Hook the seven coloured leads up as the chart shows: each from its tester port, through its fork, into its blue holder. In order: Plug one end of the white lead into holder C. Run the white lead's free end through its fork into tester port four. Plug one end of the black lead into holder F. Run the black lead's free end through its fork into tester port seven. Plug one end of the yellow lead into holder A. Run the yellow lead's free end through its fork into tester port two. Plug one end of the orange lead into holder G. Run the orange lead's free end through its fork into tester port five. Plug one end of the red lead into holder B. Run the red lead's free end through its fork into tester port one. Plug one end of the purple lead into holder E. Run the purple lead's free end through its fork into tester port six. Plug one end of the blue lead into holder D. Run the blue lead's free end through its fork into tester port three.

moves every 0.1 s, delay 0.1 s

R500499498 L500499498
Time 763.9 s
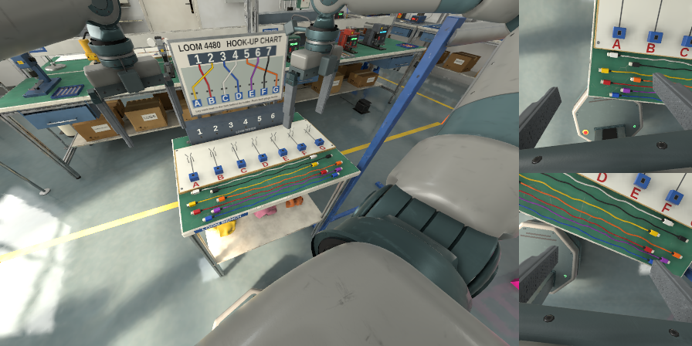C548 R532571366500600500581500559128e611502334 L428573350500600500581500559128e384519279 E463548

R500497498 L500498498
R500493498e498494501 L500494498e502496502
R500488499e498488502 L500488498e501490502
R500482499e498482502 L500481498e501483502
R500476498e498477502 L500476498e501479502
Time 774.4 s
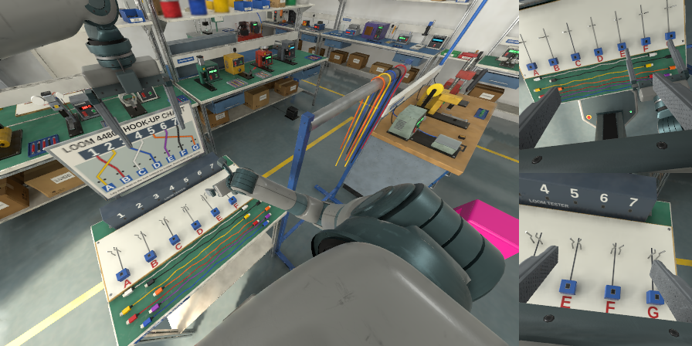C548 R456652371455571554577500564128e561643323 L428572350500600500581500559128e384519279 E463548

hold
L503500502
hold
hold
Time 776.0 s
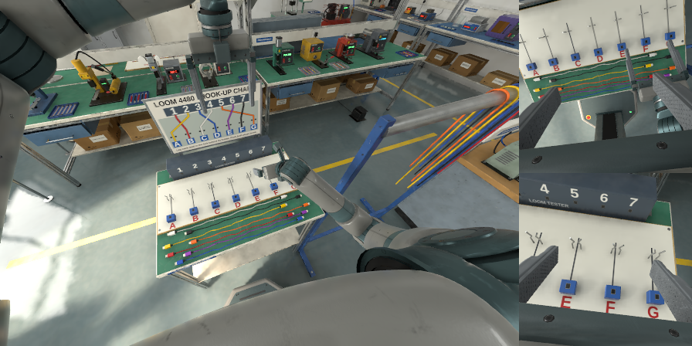C553 R527651375485571569598500521128e597641283 L492571369500600500599500515128e420517326 E491553

hold
hold
hold
hold
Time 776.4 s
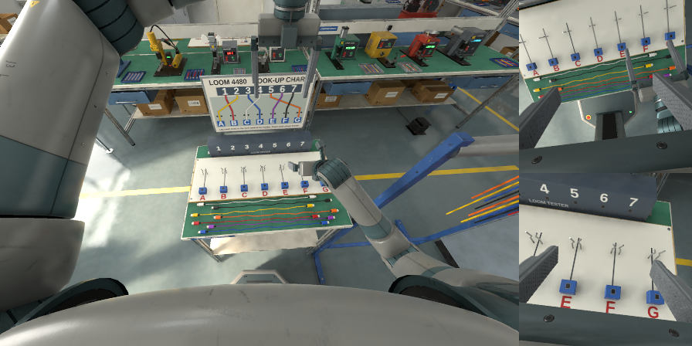C555 R549650368496571570600500505128e604641267 L514571368500600500600500499128e436516338 E500554

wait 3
L498500499
L498502499
L497505500500501500500
L496510500e498513504
L494514501501502500500e495518505
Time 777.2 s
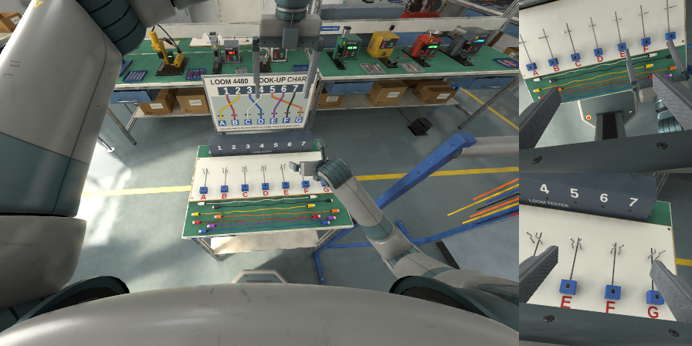C555 R549650368496571570600500505128e604641266 L514572369500600500600500498128e436518338 E500554

L493519502501503499500e492522506
L492523503501503499500e492527507
L492527503502503499500e491531507
L491531503502504499500e490536507
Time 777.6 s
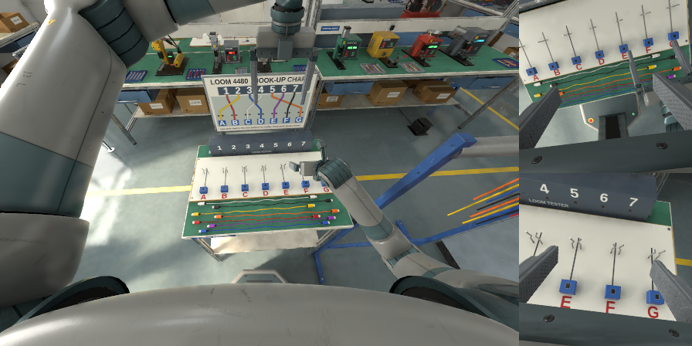C555 R549650368496571570600500505128e604641266 L513578370500600501600500496128e433524340 E500554

L490535503502504499500e487541506
L489537502503504499500e486543505
L488540502503504498500e485547504
L488542502504504498500e484551502
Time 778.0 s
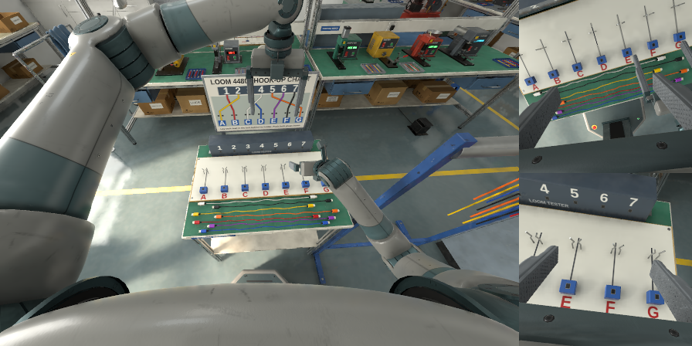C555 R549650368496571570600500505128e604641266 L510589371502600503600499491128e429536342 E500554

L487544501504504498500e482554499
L486545501505504497500e483557497
L486546500505503497500e480559493
L484546499506502497500e480560490
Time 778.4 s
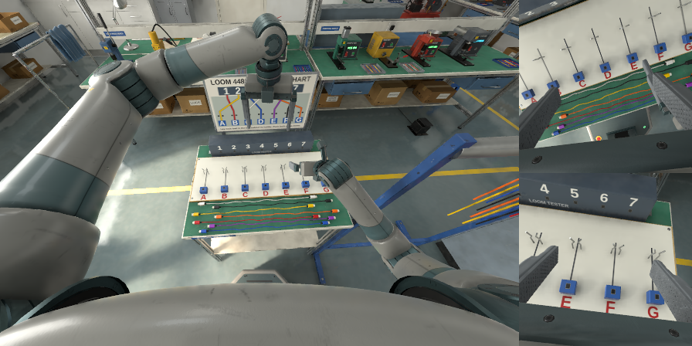C555 R549650368496571570600500505128e604641266 L505607372505600508599496485128e421560342 E500554

L483546497506502497500e479561486
L481545496507501497500e478562482
L480544495507500497500e478560479
L478542494508499497500e478559475
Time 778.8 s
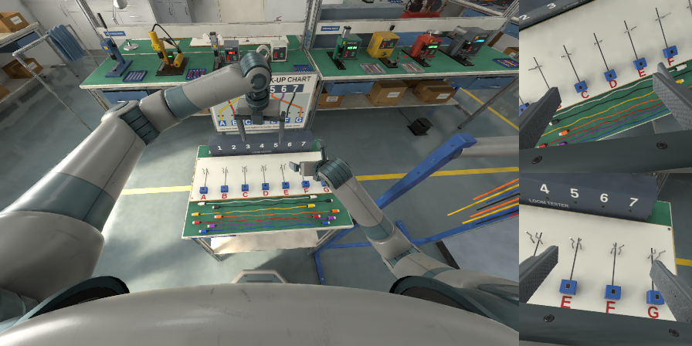C555 R549650368496571570600500505128e604641266 L500621372509599514598494483128e416575338 E500554

L477540493508498497500e478558471
L475538492508498497500e478556468
L473536491508497498500e478553465
L471534490509496499500e479550463
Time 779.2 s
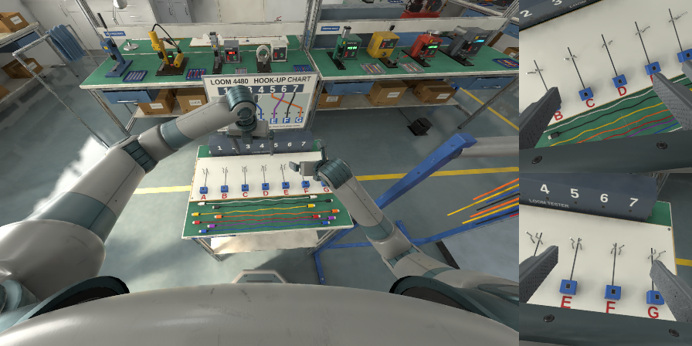C555 R549650368496571570600500505128e604641266 L493635371512596523598491484128e408596329 E500554

L469531489509495500500e479546461
L468528487509495500500e480543460
L467524486509495501500e480539459
L467521486508494501500e482535459
